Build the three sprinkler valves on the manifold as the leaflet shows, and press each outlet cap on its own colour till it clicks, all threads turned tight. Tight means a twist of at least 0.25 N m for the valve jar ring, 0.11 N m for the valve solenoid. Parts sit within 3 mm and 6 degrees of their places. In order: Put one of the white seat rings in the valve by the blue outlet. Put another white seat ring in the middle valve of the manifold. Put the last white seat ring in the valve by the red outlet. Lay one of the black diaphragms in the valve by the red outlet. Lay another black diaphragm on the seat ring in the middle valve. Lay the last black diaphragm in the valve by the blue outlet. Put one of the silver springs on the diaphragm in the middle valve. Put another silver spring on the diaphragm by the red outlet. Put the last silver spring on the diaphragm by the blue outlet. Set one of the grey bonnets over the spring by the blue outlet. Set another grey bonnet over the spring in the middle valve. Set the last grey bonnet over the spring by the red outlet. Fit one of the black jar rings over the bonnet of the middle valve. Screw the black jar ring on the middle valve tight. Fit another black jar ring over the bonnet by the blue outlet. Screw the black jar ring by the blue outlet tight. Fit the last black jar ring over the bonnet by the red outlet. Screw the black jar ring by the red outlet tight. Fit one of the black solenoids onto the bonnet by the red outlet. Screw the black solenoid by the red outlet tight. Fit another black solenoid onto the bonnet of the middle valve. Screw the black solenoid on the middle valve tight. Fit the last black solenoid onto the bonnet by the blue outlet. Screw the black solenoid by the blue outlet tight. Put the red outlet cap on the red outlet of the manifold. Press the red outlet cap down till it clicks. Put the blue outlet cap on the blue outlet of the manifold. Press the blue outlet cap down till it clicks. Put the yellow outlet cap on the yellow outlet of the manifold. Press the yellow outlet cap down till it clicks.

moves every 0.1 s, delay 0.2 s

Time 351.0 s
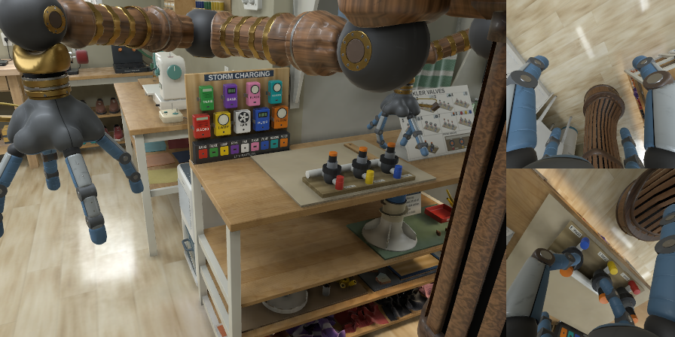C524 R626616571500600500406500466059t500461679i646500657m500539679r355500659e718505550 L425576387500600500435501576195t500610679i610500679m500390679r390500679e471518478

R538480518e515478474
R538481518e512483476
R538483518
R533487515
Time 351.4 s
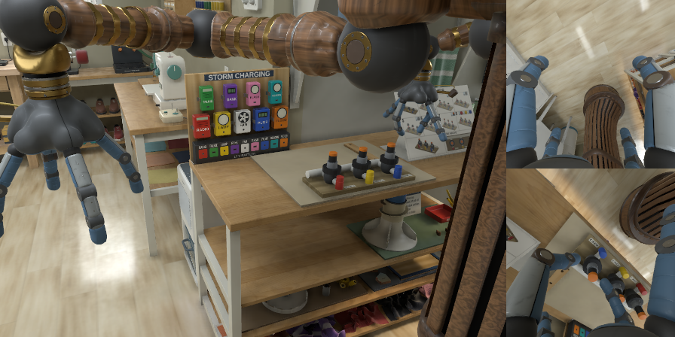C524 R642607580500600500406500465059t500461679i646500657m500539679r355500659e727495537 L425577387500600500435501576195t500610679i610500679m500390679r390500679e471518478

R526491512e504488489
R519495508e497483497
R513497505e495482500
R507498502e496489501
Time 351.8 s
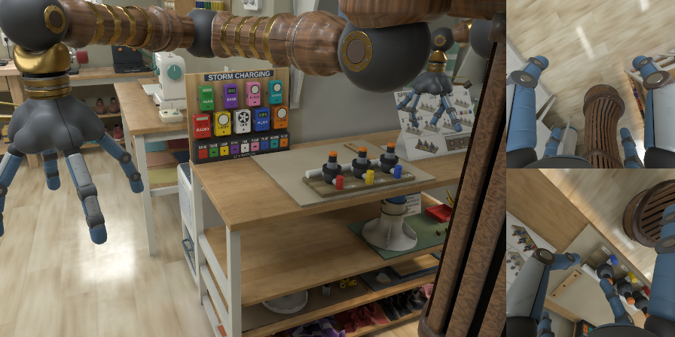C524 R656602587499600500406500466059t500460679i646500657m500539679r355500659e731490528 L425576387500600500435501576195t500610679i610500679m500390679r390500679e471518478

R503499500e497495502
R501499499
R501499499
hold
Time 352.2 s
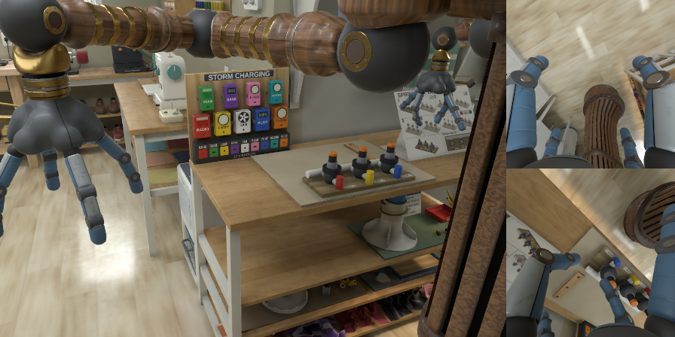C524 R659602588500600500406500466059t500460679i646500657m500539679r355500659e730485527 L425577387500600499435501576195t500610679i610500679m500390679r390500679e471518478

hold
hold
hold
hold
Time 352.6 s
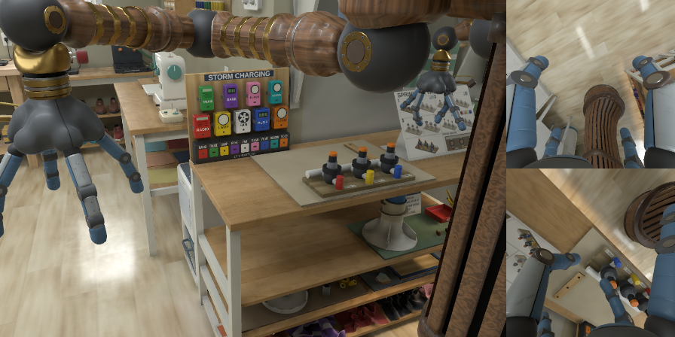C524 R659602588500600500406500466059t500460679i646500657m500539679r355500659e730485527 L425577387500600499435501576195t500610679i610500679m500390679r390500679e471518478

hold
hold
hold
hold
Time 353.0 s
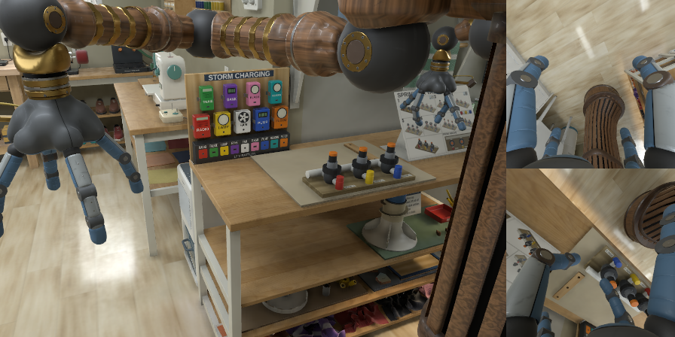C524 R659602588500600500406500466059t500460679i646500657m500539679r355500659e730485527 L425577387500600499435501576195t500610679i610500679m500390679r390500679e471518478

hold
hold
hold
hold
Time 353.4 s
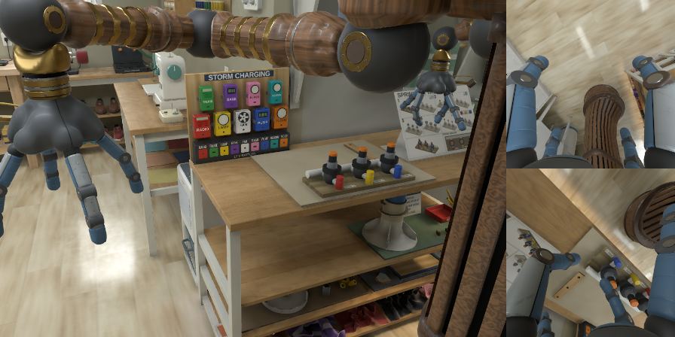C524 R659602588500600500406500466059t500460679i646500657m500539679r355500659e730485527 L425577387500600499435501576195t500610679i610500679m500390679r390500679e471518478

done
